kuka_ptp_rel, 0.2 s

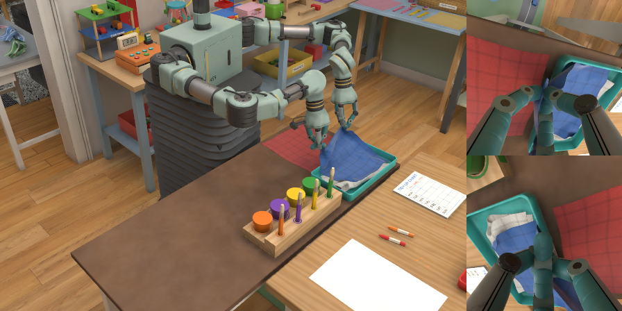R joints 87 10 -88 89 -142 111 99, 539 5 97, 24 -3 -97, -54 83 -16, 16, tips 0 5 139, -15 0 132, 23 -15 127. L joints 87 44 -88 106 -131 97 73, 535 200 99, 24 -6 -97, 75 64 15, 0, tips 0 7 147, 8 -5 149, -7 -1 148. Torso joints 260. Base. Camera 1139 -1188 1009, -52 62 -59, 77 63 -1

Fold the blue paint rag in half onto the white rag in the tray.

R: PTP_REL {A1 0.51, A2 -0.27, A3 0.49, A4 -2.23, A5 1.57, A6 0.05, A7 -2.05}
R: GRIP(16.0)
L: PTP_REL {A1 2.06, A2 -1.79, A3 -1.58, A4 -2.64, A5 1.10, A6 1.55, A7 -5.20}
L: GRIP(13.5)
